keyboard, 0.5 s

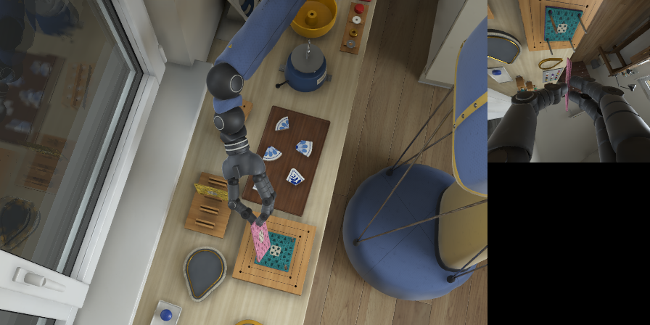R -30 1406 341, 24 53 -82, 93 -38 3, 0, tips 0 -12 176, 15 10 178, -15 10 178. Camera 1625, -4 94 33, 100 5 0

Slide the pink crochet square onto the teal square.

> d36 f25 s4 k8 e21 l25
